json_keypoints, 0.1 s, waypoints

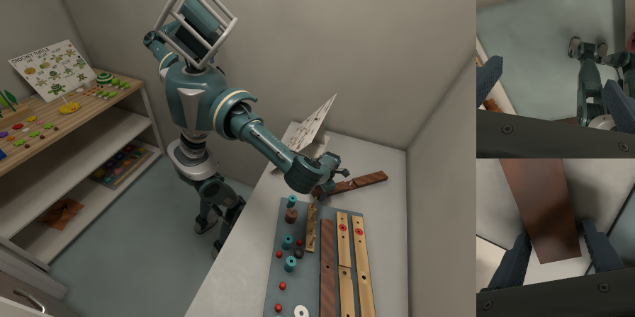R 297 -486 17, 2 0 -100, -37 -93 -1, 57. L 284 362 351, 1 1 -100, -1 -100 -1, 110. Base. Camera -358 -762 865, 43 56 -71, 79 -61 0
{"right": {"points": [294.7, -486.2, 137.3, 311.4, -450.3, 17.7, 282.9, -521.6, 16.9]}, "left": {"points": [283.4, 361.7, 471.0, 283.7, 297.3, 350.6, 284.8, 427.3, 351.3]}, "base": [0.0, 0.0, 0.000]}

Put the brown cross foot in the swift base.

{"right": {"points": [292.9, -491.4, 173.4, 309.4, -455.6, 53.7, 281.8, -527.3, 53.2]}, "left": {"points": [284.9, 361.4, 471.5, 285.2, 296.5, 351.5, 285.1, 426.5, 351.6]}, "base": [0.1, 0.1, 0.000]}
